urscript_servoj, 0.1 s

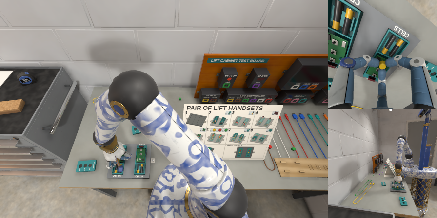R joints -53 43 11 114 -17 24 -13, 255 370 28, -1 1 -100, 2 100 1, 17, tips 0 -16 132, 15 8 132, -15 8 132. Torso joints 580. Base. Camera 12 151 794, 58 0 -82, 0 -100 0
servoj([-0.9212, 0.7560, 0.1890, 1.9920, -0.2939, 0.4113, -0.2247])
rq_move(225)
set_thumb([0.000, -0.016, 0.132])
set_index([0.015, 0.008, 0.132])
set_middle([-0.015, 0.008, 0.132])
set_torso([0.580])
set_base([0.000, 0.000, 0.0000])

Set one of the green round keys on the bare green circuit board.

servoj([-0.9200, 0.7516, 0.1907, 1.9928, -0.2930, 0.4148, -0.2254])
rq_move(223)
set_thumb([0.000, -0.018, 0.132])
set_middle([-0.015, 0.009, 0.132])
set_base([0.000, 0.000, 0.0001])
